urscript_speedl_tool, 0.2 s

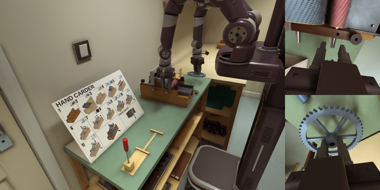R 409 496 1223, 12 99 3, -48 4 87, 25. L 116 440 882, 7 99 13, 88 0 -48, 32. Base. Camera 581, -3 48 87, 100 7 0

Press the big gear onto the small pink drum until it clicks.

speedl(in_tool([0.054, 0.000, -0.013, 0.10, 0.41, -0.19]), a=5) # right
rq_move(255) # right
speedl(in_tool([0.001, -0.002, 0.001, 0.00, 0.00, 0.00]), a=5) # left
rq_move(168) # left
set_base([0.000, 0.000, 0.00])
